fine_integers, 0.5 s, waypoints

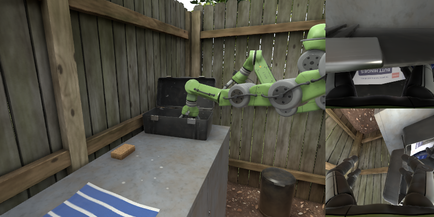R 464 -373 233, 52 -23 -82, 36 93 -3, 99, tips 18 -58 147, 18 58 147, -18 58 147, -18 -58 146. L 655 -143 44, 15 -13 -98, 99 8 14, 84, tips 18 51 147, 18 -49 147, -18 -49 148, -18 50 147. Camera 292 887 427, 45 -86 -23, -89 -45 -3
46419,-37286,23265,4507,25027,-1896,9921,1842,-5769,14669,1842,5752,14655,-1842,5752,14658,-1842,-5764,14643,65489,-14328,4442,20000,21567,71,8425,1842,5139,14729,1842,-4886,14731,-1842,-4918,14762,-1842,4967,14735

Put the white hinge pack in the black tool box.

46422,-37300,23255,4504,25025,-1911,9946,1842,-5784,14666,1842,5760,14658,-1842,5760,14660,-1842,-5773,14637,65470,-14311,4410,20007,21576,69,9995,1842,5764,14625,1842,-5831,14615,-1842,-5856,14647,-1842,5919,14611
